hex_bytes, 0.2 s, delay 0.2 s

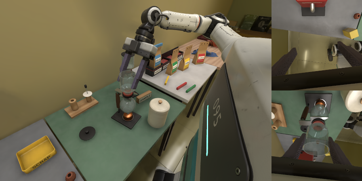R -25 289 429, -33 87 -38, 76 0 -65, 67. L -247 278 -92, 0 100 0, 43 0 90, 128. Base. Camera 523, 2 61 79, 100 -4 0

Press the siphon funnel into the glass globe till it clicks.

80080080080080080051F800800800800800800000800800800
